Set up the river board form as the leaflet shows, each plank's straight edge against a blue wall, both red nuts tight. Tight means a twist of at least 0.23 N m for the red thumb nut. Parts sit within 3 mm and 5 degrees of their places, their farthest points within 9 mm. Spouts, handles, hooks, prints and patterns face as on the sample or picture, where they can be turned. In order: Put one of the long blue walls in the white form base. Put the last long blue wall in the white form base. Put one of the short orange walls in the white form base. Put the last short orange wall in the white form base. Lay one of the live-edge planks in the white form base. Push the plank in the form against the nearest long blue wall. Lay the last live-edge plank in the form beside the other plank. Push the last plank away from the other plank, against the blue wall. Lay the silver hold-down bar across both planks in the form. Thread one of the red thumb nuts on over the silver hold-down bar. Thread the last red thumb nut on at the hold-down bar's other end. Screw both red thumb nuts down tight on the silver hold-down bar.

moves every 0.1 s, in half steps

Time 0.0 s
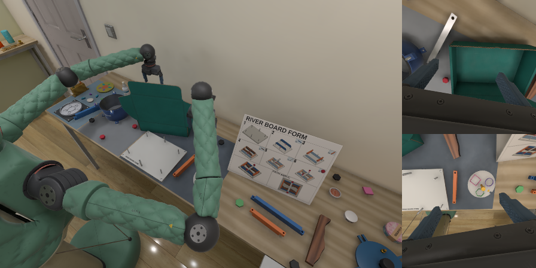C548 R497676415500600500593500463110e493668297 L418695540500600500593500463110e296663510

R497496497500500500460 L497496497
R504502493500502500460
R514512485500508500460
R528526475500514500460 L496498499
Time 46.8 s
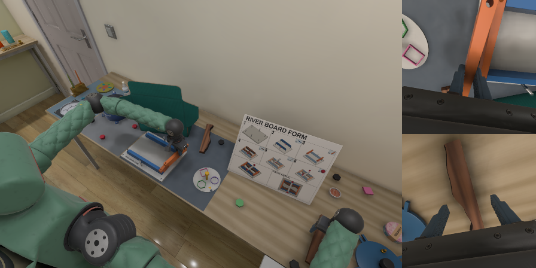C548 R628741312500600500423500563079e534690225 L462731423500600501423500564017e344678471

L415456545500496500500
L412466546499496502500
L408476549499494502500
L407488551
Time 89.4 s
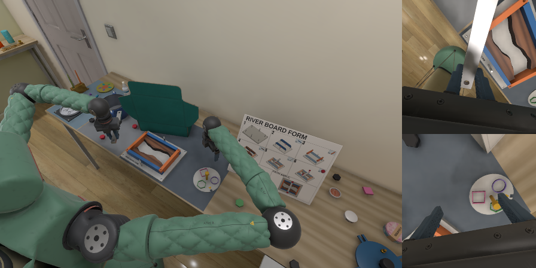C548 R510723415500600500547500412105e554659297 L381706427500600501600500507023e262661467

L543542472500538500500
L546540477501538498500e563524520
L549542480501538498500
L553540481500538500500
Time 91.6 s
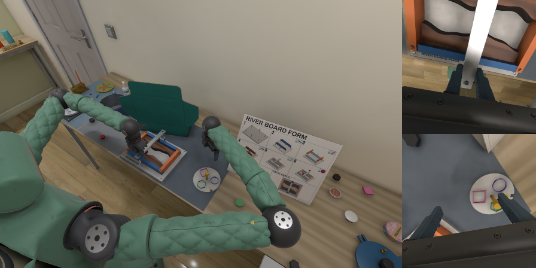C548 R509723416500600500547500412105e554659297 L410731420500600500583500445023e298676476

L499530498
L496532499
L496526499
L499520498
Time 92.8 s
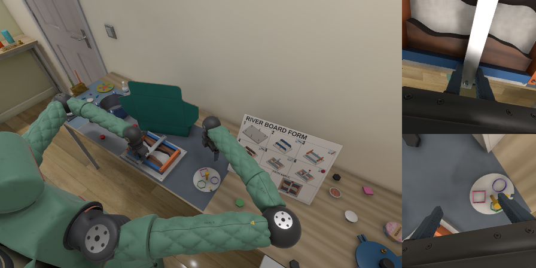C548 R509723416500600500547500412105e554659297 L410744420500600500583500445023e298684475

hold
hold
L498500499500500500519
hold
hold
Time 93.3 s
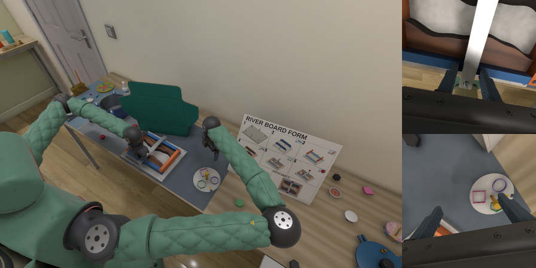C548 R509723415500600500547500412105e554659297 L410745420500600500583500444040e298684475

hold
L499488498
L498472499
L500454506502498499500
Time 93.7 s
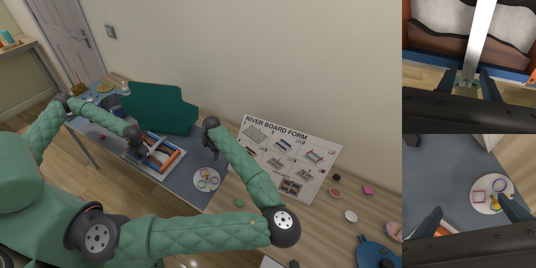C548 R509723416500600500547500412105e554659297 L411742420500600501583500444042e298683475

L505436518505494495500
L511436534510490493540
L519450557517486490540e498464501
L526468572520484489540e496472501
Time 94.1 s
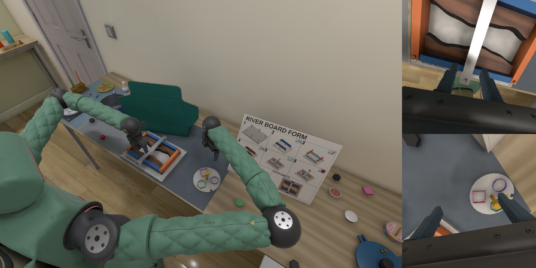C548 R509723415500600500547500412105e554659297 L414730428505599509587500451044e297675476

L527480576522482489540
L526490580524482490524
L526494578524482490500
L524496577524482490500
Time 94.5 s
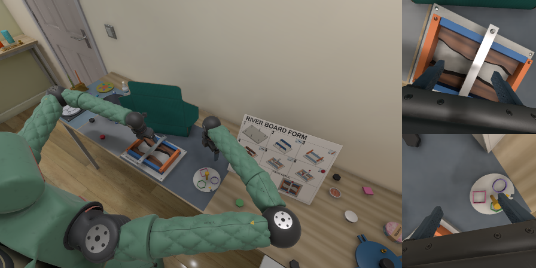C548 R509723416500600500547500412105e554659297 L420728446510596526593500463090e297671476

L524498577525482490500
L525506575525482490500
L522516569525482492500
L517524559520486495500
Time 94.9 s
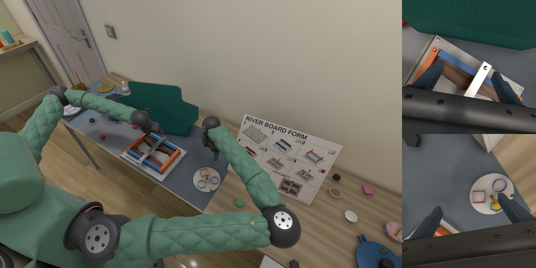C548 R509723416500600500547500412105e554659297 L426729462511589544597500477090e300671476

L514530547514490496500
L510536544509496498500
L508546552504498499500
L508542554
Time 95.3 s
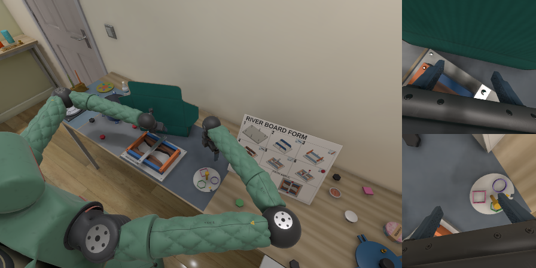C548 R509723416500600500547500412105e554659297 L429738474509585551598500481090e302675476

L507528543
L505512535
L504500530
L502496530
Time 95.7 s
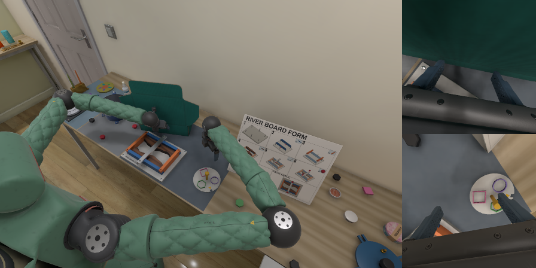C548 R509723416500600500547500412105e554659297 L431742482509586551598500482090e302677476

L502496532
L504498530
L504496530
L502492515
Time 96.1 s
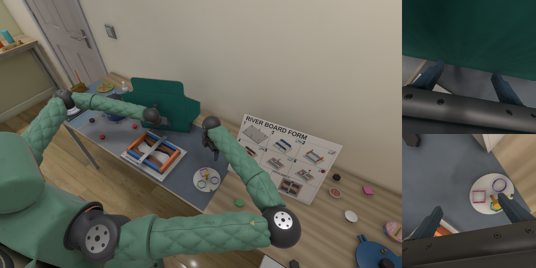C548 R509723416500600500547500412105e554659297 L432742489509585551598500482090e302677476

L496480491
L490464468
L488450453
L489456457
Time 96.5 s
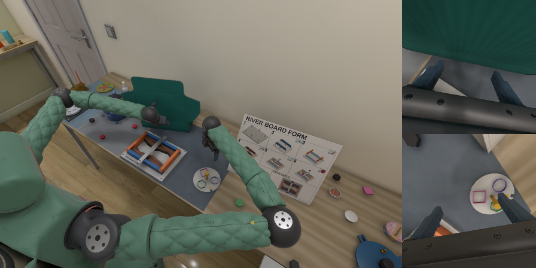C548 R509723416500600500547500412105e554659297 L431737486510585551598500482090e301674476

L494476478
hold
hold
hold
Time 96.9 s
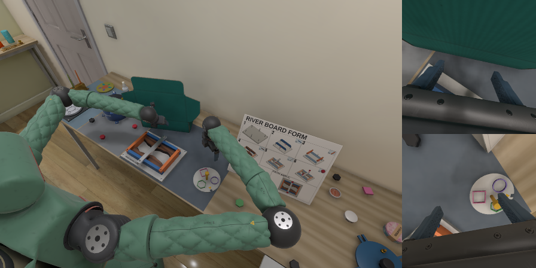C548 R509723416500600500547500412105e554659297 L430733482510585551598500482090e301672476

L480498499498504499462
L461496499498508501500
L437496503496512501500
L420498505494516500500
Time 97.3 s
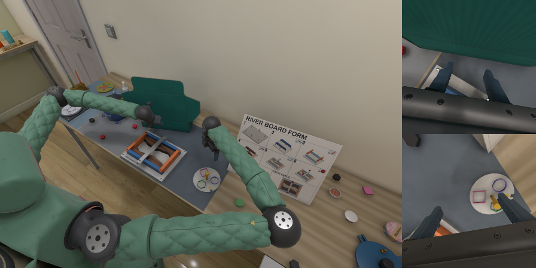C548 R509723416500600500547500412105e554659297 L423733482512586549597500476052e291672475

L411498506493518502500
L405498507493520504500e398496480
Re500496515 L405500507491520504500e396496471
L405504507491520502500
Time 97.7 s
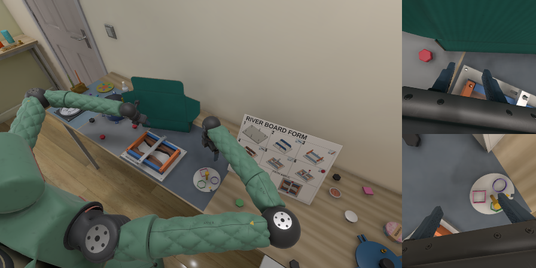C548 R509724416500600500547500412105e554659297 L405733483516589543593500464052e268671470

L409512512493518502500
L408526516495518505500
L418528519495518503500
L422530518495516503500
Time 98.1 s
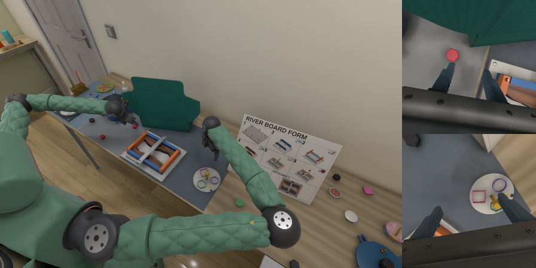C548 R509723415500600500547500412105e554659297 L384738487521591535586500449052e247674462

L440524513495512503500
L458516509498508501500
L476508506499504502500
hold
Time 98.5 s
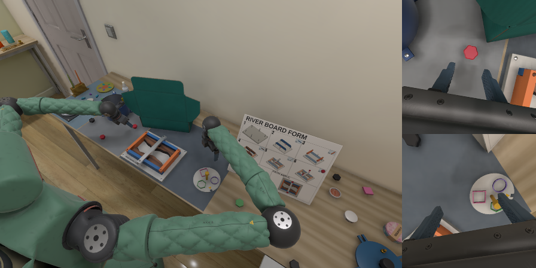C548 R509723416500600500547500412105e554659297 L374742489521592531583500444052e238676457

hold
L503504503500494500500e516498511
L508512508501486498500
L513520514502478499500
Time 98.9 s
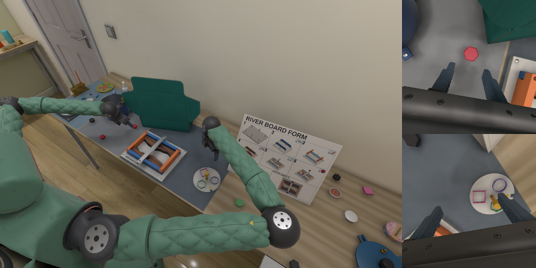C548 R509724416500600500547500412105e554659297 L375744490520592532585500448052e239675458

L514526518502472499500
L515536521501474498500
L516542525501478498500
L510536524502488501500
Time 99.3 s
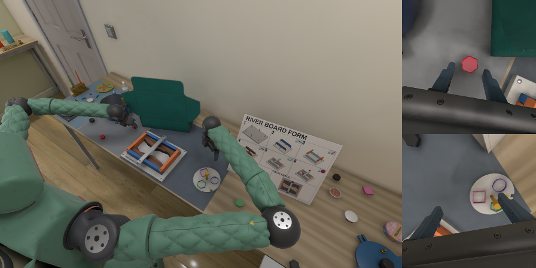C548 R509724416500600500547500412105e554659297 L379752496514592536593500465052e247680462

L506528516502496501460
L502514509500500500460
L498504501500500500460
L498498499501500498468
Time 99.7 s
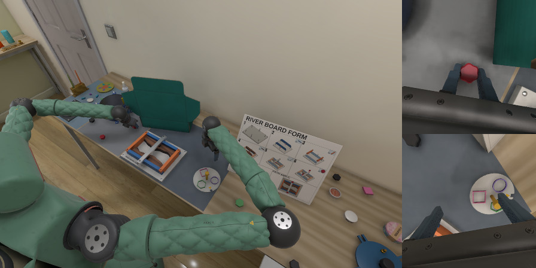C548 R509723416500600500547500412105e554659297 L380756498513592537594500466031e249682463

hold
L498500499500500500500
hold
hold
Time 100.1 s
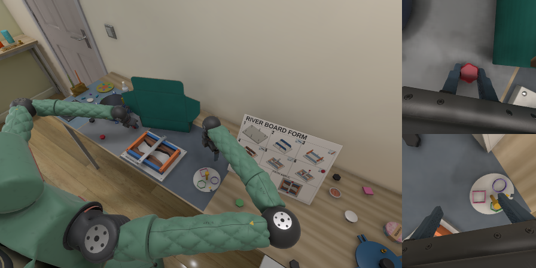C548 R509723415500600500547500412105e554659297 L380756498513592537594500466031e249682463

hold
L496484493
L494468484
L495446474
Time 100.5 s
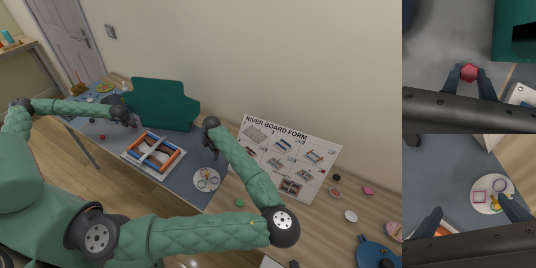C548 R509724416500600500547500412105e554659297 L380752496513592537594500466031e248681463

L496428468e504470501
L503416466e509462507
L513416462500498500500e518462509
L536434460500490500500
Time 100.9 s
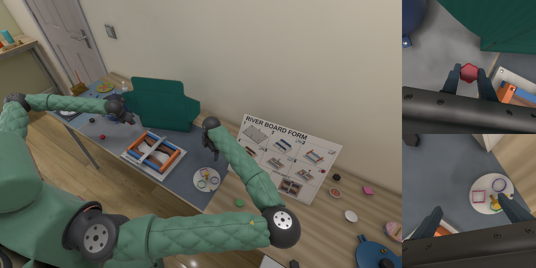C548 R509723415500600500547500412105e554658297 L382734488513592538595500468031e248673463

L561446461500484500500
L573470460500482500500
L577474461500480500500
L578478459500478500500
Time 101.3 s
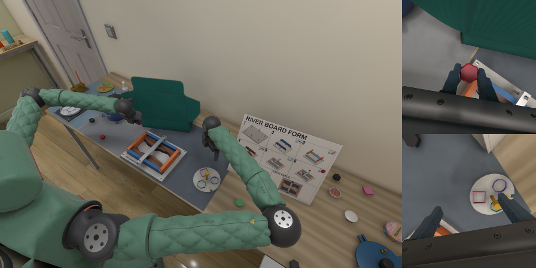C548 R509724416500600500547500412105e554658297 L396729481508592539598500480031e267669470

R497494497500500500500 L580482458501478498500e615494528
L580492458501480498500e616494522
R496496499 L580502460500480500500
L582510458500480500500
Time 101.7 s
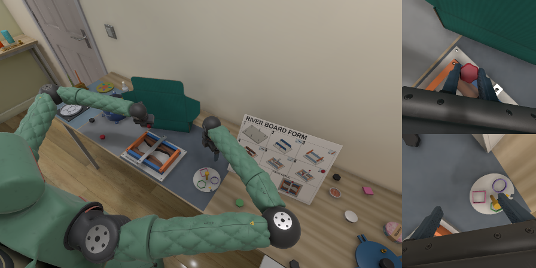C548 R509723416500600500547500412105e554659297 L417727471500592540600500498031e290667475

L582512460501480498500
L575514463501482498500
L566512464501484498500
L552508471500488500500
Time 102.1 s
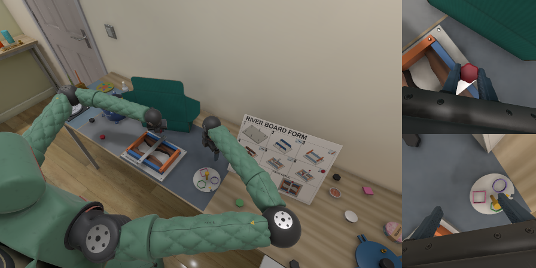C548 R509724416500600500547500412105e554659297 L434731463495592540599500512031e313670476

L534504481500492500500
L515500490
hold
hold
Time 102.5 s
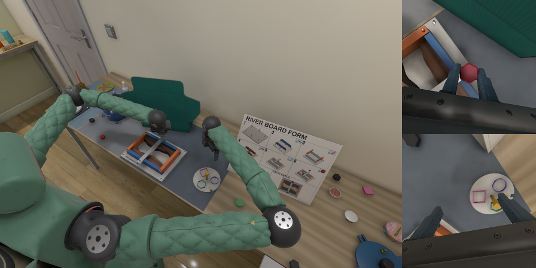C548 R509723416500600500547500412105e554659298 L437732461494592539599500514031e319671475

hold
hold
L498516499
L498532499500498500500
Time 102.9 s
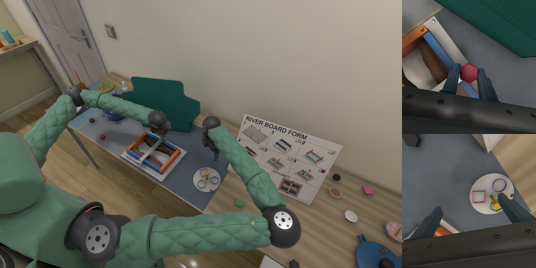C548 R509723415500600500547500412105e554659297 L437734462494592539599500514031e319672475

L496532499
L496522499
L496514499
hold
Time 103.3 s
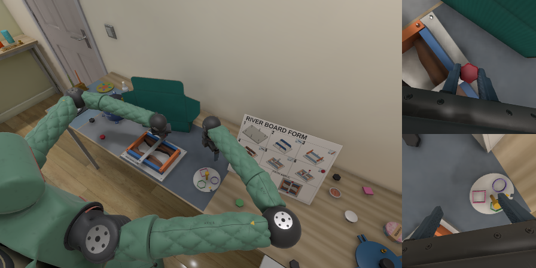C548 R509723415500600500547500412105e554659297 L437738461494592539599500515031e320674475

hold
L497506503
L499506504
L497506503
L495506503
hold
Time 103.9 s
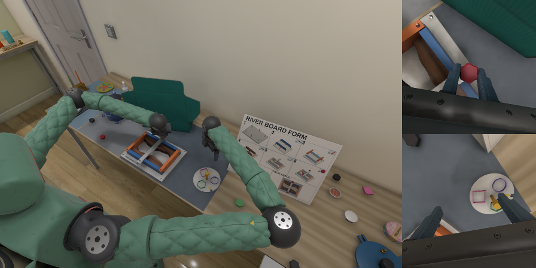C548 R509723416500600500547500412105e554659298 L437738461494592539599500515031e320674475

L494506500
hold
L496506499
L499506498
hold
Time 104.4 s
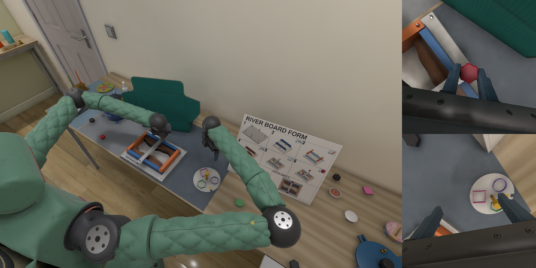C548 R509723416500600500547500412105e554659298 L437738461494592539599500515031e320674475

L500506500
L499506502
L499506504
hold
L497506503
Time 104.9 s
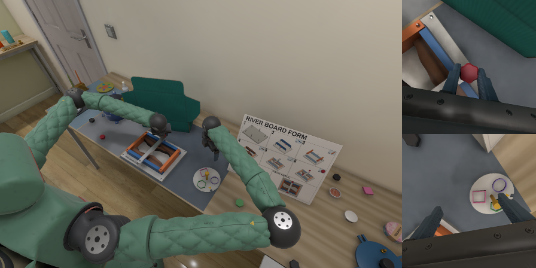C548 R509723415500600500547500412105e554659298 L437738461494592539599500515031e320674475

L498506501
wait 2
L498492501
L498478501
L498464501501500498500
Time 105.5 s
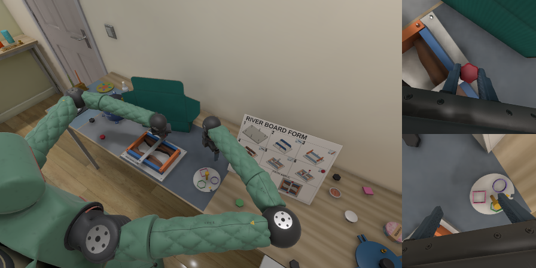C548 R509724416500600500547500412105e554659298 L437738461494592539599500515031e320674475

L498452501
L498448501
hold
hold
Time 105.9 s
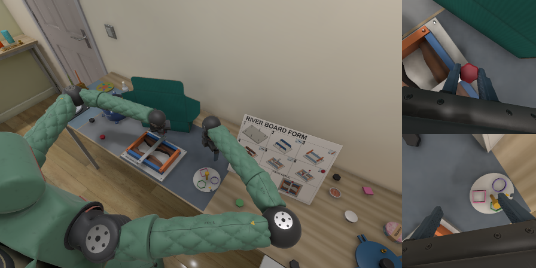C548 R509723415500600500547500412105e554659297 L437731461495592539599499515031e319671475

hold
L498500499
hold
hold
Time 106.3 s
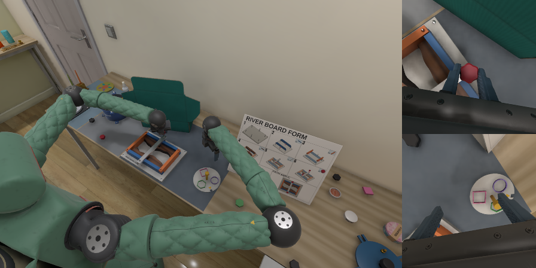C548 R509724416500600500547500412105e554659298 L437732462494592539599500515031e319671475

L495496496
hold
hold
hold
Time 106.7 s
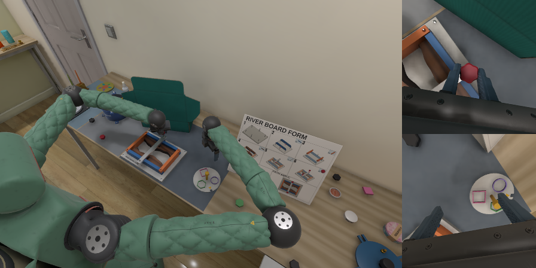C548 R509723416500600500547500412105e554659297 L437732461495592539599499515031e319671475

L500516500
L500532500
L498532499500502500500
L498520499
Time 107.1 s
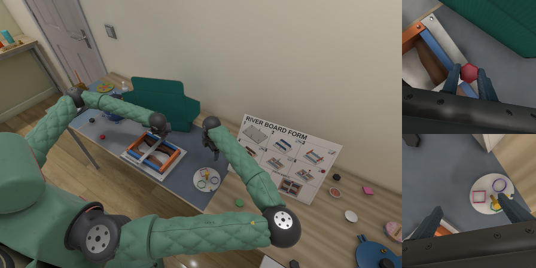C548 R509723416500600500547500412105e554659298 L437737462494592539599500514031e319674475

L498514499
L498512499
L498506501
hold
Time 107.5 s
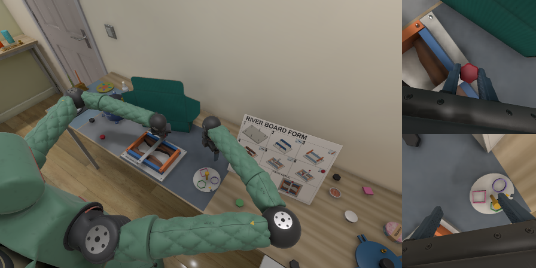C548 R509723415500600500547500412105e554659298 L437738461495592539599500514031e319674475

hold
L499506504
hold
L497506503
hold
L495506503
L494506500
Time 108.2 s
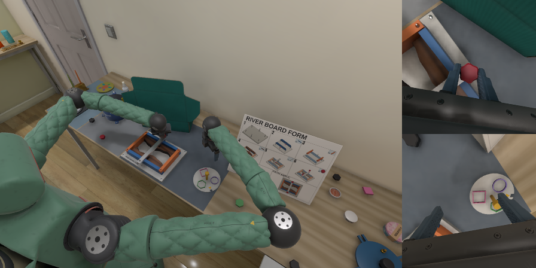C548 R509723416500600500547500412105e554659298 L437738461495592539599500514031e319674475

L496506499
hold
L499506498
L500506500
hold
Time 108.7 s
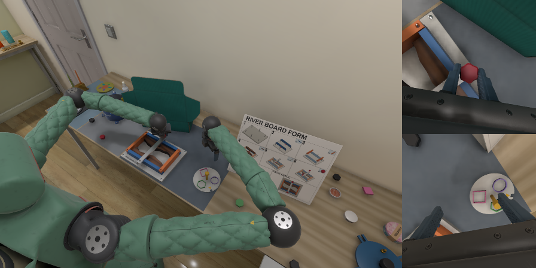C548 R509723416500600500547500412105e554659298 L437738461494592539599500514031e319674475

L501506502
L499506504
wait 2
L498506501
hold
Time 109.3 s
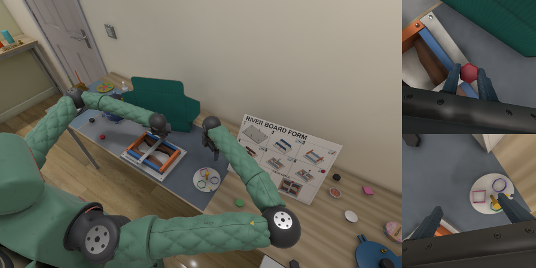C548 R509723416500600500547500412105e554659298 L437738461495592539599500514031e319674475

hold
L498492501
L498478501
L498464501
L498452501
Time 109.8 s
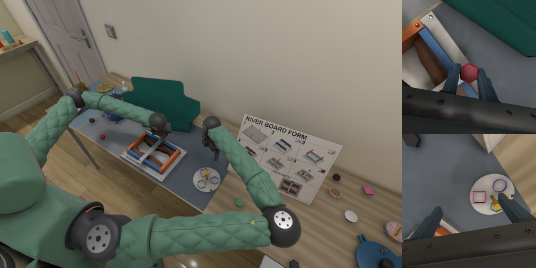C548 R510724416500600500547500412105e554659298 L437738461494592538599500514031e319674475

L498450501
hold
hold
hold
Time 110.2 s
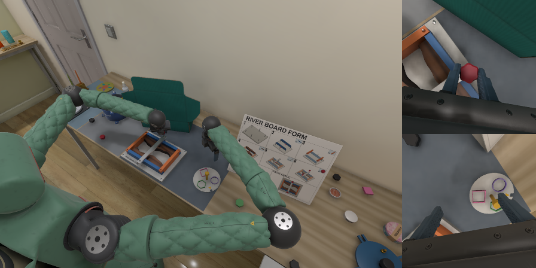C548 R509723415500600500547500412105e554659297 L437732462495592539599500514031e319671475

hold
hold
L497512497
L497528497498498499500
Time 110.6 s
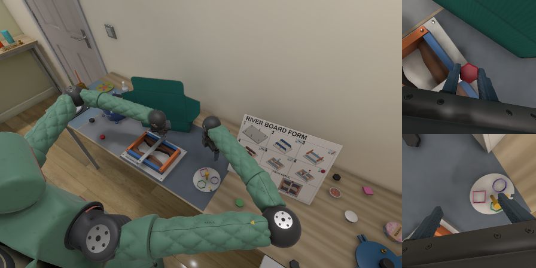C548 R509723416500600500547500412105e554659297 L437733462495592539599500514031e319672475

L497530497
L496522499
L498512499
hold
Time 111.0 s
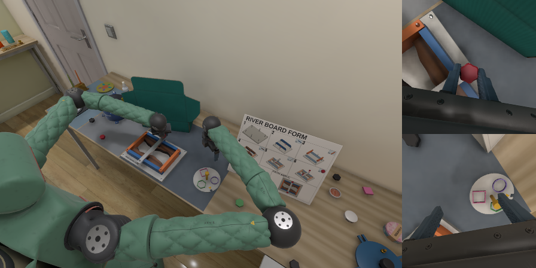C548 R509723415500600500547500412105e554659297 L437738461494592538599500515031e319674475

hold
hold
L497504503
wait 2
L495504503
L493504502
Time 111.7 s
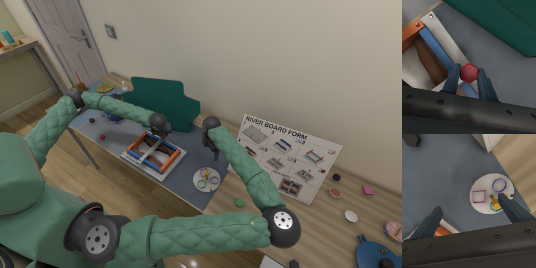C548 R509723415500600500547500412105e554659298 L437738461494592538599500515031e319675475

L494504500
L494504498
hold
L497504497
L499504498
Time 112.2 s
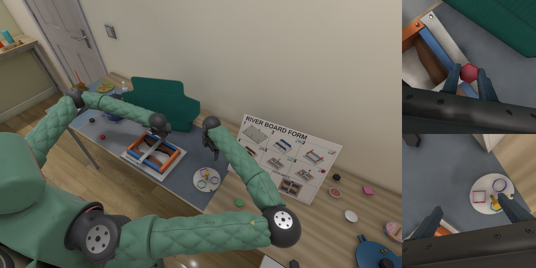C548 R509723416500600500547500412105e554659298 L437738461494592538599500515031e319675475

L500504500
L499504502
L499504504
L497504503
